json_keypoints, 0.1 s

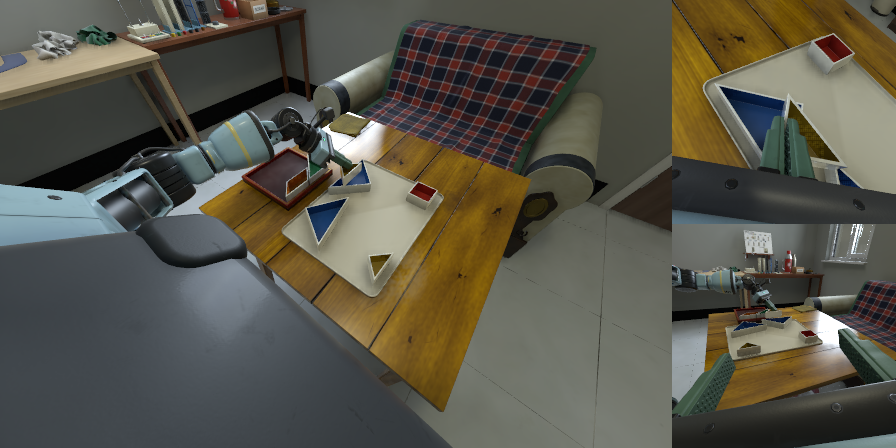R 469 -281 897, 36 93 -7, 91 -33 27, 110. L 672 384 720, 56 -54 -63, -69 -73 2, 2. Base. Head 40 52. Camera 218 48 1145, 47 40 -79, 64 -77 0
{"right": {"points": [426.4, -392.3, 905.2, 410.5, -259.3, 879.3, 528.2, -302.0, 914.3]}, "left": {"points": [605.2, 449.1, 795.2, 664.6, 376.0, 720.0, 680.0, 392.4, 719.6]}, "base": [0.0, 0.0, 0.000], "head": [0.698, 0.908]}

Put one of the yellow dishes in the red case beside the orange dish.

{"right": {"points": [426.3, -392.2, 905.3, 410.5, -259.2, 879.4, 528.2, -301.9, 914.4]}, "left": {"points": [583.4, 497.3, 793.3, 643.4, 425.0, 718.0, 657.1, 439.6, 717.6]}, "base": [0.0, 0.1, 0.000]}
